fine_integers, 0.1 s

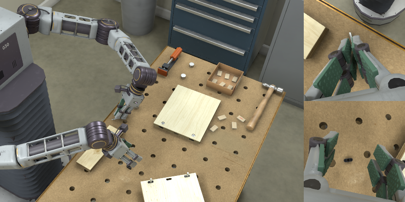R 758 -45 83, 30 46 -84, 88 -47 6, 65. L 595 150 26, -30 -31 -90, -73 69 0, 5. Camera 1207 -827 1373, -29 61 -74, 88 48 5
75751,-4484,8331,-23800,-14633,-7565,6511,59450,14972,2609,10745,-24952,2410,477

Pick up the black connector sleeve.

75765,-4512,8535,-22561,-16359,-6580,6511,59411,14884,2390,10727,-24918,2443,0
